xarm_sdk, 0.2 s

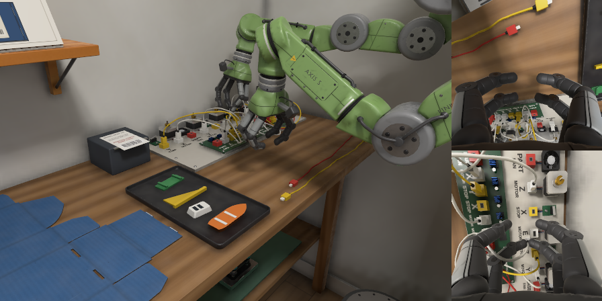R 689 -14 84, 11 25 -96, 99 -4 10, 38, tips 19 -32 147, 18 23 146, -18 10 143, -18 -7 142. L 405 181 89, 12 -11 -99, 34 94 -6, 27, tips 18 21 130, 18 -22 130, -18 -21 130, -18 21 130. Base. Camera -28 831 416, 60 -69 -41, -75 -66 1
right.set_servo_cartesian([688.5, -13.7, 83.8, 174.2, -14.9, 89.1])
right.set_gripper_position(257)
right.move_thumb(18.9, -31.6, 146.6)
right.move_index(18.4, 22.5, 146.2)
right.move_middle(-18.4, 9.6, 143.4)
right.move_ring(-18.4, -6.6, 141.9)
left.set_servo_cartesian([405.3, 180.8, 88.7, -176.2, 8.6, 160.6])
left.set_gripper_position(183)
left.move_thumb(18.3, 21.5, 129.9)
left.move_index(18.4, -21.6, 130.3)
left.move_middle(-18.4, -21.1, 130.2)
left.move_ring(-18.4, 21.1, 130.1)
base.move(0.0, 0.0, 0.0)

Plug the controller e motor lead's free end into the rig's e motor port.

right.set_servo_cartesian([687.2, -14.8, 83.9, 174.2, -14.9, 89.1])
right.move_index(18.4, 22.7, 146.3)
right.move_middle(-18.4, -6.6, 135.3)
right.move_ring(-18.4, 10.2, 131.5)
left.set_servo_cartesian([405.6, 180.4, 88.1, -176.2, 8.6, 160.6])
left.set_gripper_position(184)
left.move_thumb(18.3, 22.0, 129.9)
left.move_index(18.4, -22.0, 130.3)
left.move_middle(-18.4, -21.2, 130.1)
left.move_ring(-18.4, 21.1, 130.0)
base.move(0.0, 0.1, 0.0)
